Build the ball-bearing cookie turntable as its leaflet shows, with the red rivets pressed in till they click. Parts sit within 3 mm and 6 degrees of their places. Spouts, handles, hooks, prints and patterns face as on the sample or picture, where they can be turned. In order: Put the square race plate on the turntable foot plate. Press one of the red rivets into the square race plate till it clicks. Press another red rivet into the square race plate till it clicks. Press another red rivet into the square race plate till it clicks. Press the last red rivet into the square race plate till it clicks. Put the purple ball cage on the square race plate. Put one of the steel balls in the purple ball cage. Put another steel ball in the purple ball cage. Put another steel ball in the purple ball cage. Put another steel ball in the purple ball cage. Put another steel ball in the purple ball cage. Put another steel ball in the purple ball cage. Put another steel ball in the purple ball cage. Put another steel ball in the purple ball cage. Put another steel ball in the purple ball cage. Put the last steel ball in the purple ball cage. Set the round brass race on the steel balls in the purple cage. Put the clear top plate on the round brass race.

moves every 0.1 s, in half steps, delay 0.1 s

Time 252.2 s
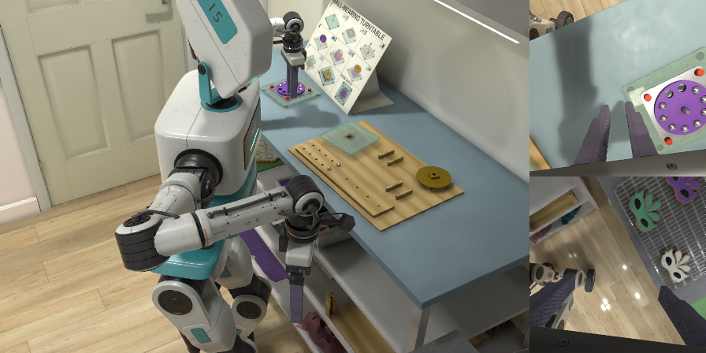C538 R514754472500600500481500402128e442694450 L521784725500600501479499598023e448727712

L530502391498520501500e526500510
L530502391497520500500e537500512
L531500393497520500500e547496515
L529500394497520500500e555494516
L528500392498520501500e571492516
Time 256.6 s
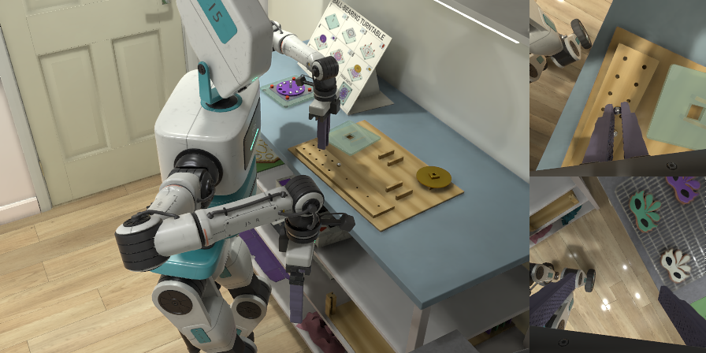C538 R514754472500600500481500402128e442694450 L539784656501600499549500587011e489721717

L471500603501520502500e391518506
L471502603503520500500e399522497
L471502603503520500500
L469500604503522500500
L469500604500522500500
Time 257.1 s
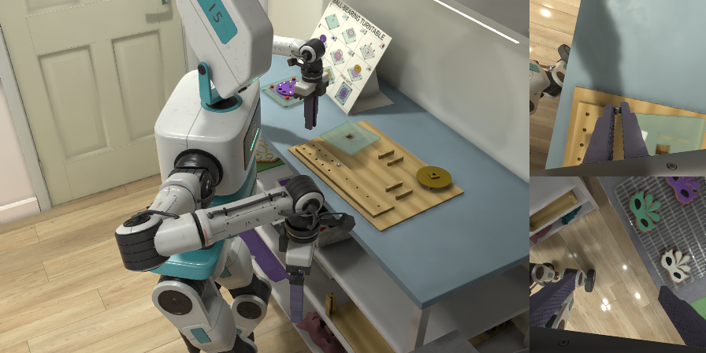C538 R514754472500600500481500402128e442694450 L531784684500600499564500577011e461726716

L472500605500520500500e437508483
L472500605503520500500e451508485
L471500603503522500500e465506487
L471500603503522500500e471500489
L471500603503520500500e478498492
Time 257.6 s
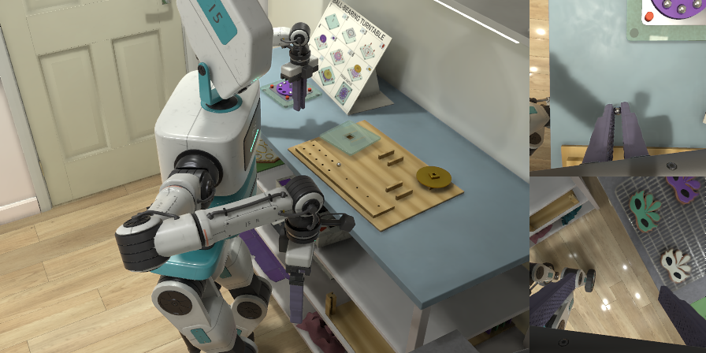C538 R514754472500600500481500402128e442694450 L523784713501600499578500563011e448727712

L471502603503520500500e492500496
L472500605502522499500e496500498
L472500605502522499500e504496502
L471502603503520500500e512492506
L473508599503522500500e520490510
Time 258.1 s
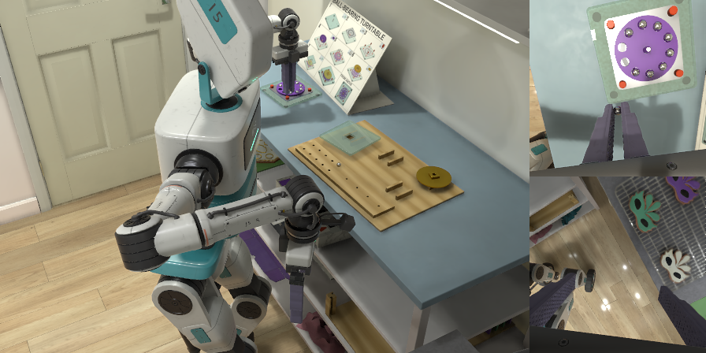C538 R514754472500600500481500402128e442694450 L515784741501600499588500547011e447727712

L477514591503522500500e523492510
L486524564503514500500e518500507
L493532533e511504504
L500522513e503506500
hold
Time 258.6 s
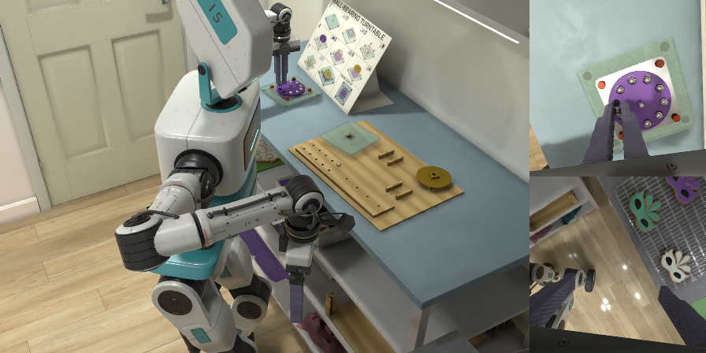C538 R514754472500600500481500402128e442694450 L511790759500600499593500536011e451727713

hold
hold
L498508497
L495516496
L496518498
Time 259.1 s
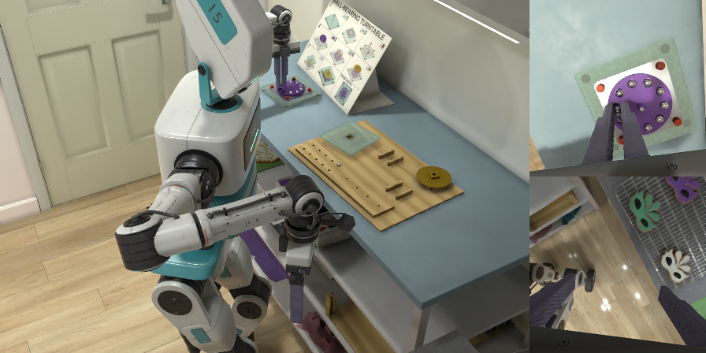C538 R514754472500600500481500402128e442694450 L510791759500600500593500536011e450727713

L500514500
hold
L502502499
hold
L500500500
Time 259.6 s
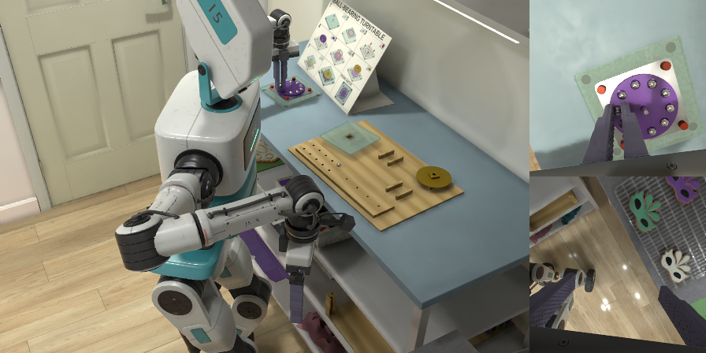C538 R514754472500600500481500402128e442694450 L510794758500600500593500536011e450727713

hold
hold
hold
L498500501
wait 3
L500500500500500500510
L500500500500500500508
hold
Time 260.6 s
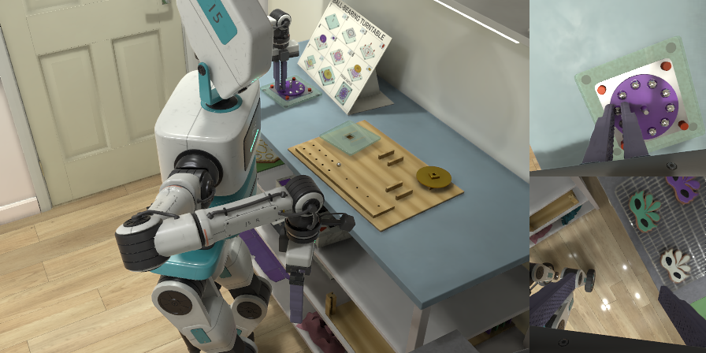C538 R514754472500600500481500402128e442694450 L510794759500600500593500536011e450727713

hold
L500488500
L500470497
L507458480
L518458451500498500500e489498496
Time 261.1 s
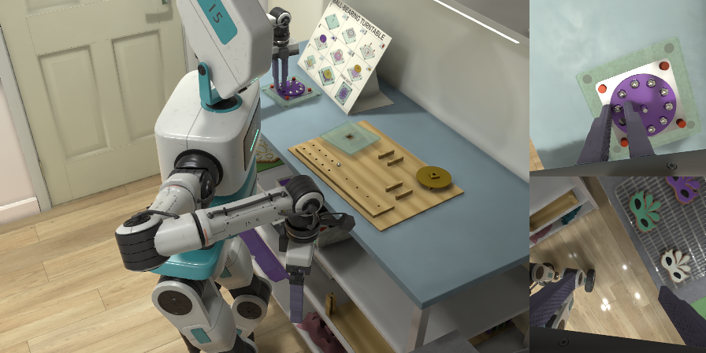C538 R514754472500600500481500402128e442694450 L510789758500600500593500536019e449726713

L528470425500496500504e489502496
L534486410500494500500e489504496
L535496402498494501500e496504498
L534500400497494500500e503504500
L537502401497496500500e507506502
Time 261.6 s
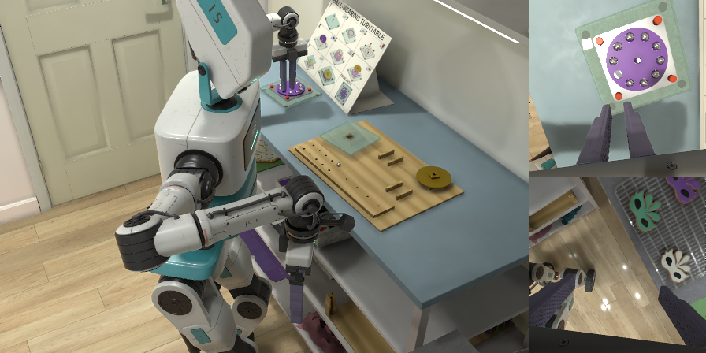C538 R514754472500600500481500402128e442694450 L518784736500600501592500540019e447727712

L537502401497496500500e518500507
L537500401498494501500e526496510
L537500401e530498512
L537498401499496498500e540498512
L537498403499494498500e545496513
